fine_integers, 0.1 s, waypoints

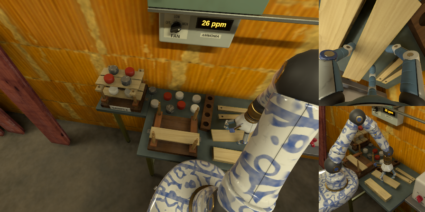R 427 -96 869, 0 0 -100, 96 27 0, 74, tips 0 -50 147, 36 23 146, -36 23 146. Base. Head 18 55. Camera 9 173 1556, 55 17 -82, 30 -95 0
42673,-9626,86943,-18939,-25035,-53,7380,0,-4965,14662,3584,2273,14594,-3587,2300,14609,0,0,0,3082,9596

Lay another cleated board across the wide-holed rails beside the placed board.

42302,-5110,93144,-18896,-25017,-19,6014,0,-4175,14605,3486,1676,14597,-3489,1702,14615,1,-33,-3,3078,9595
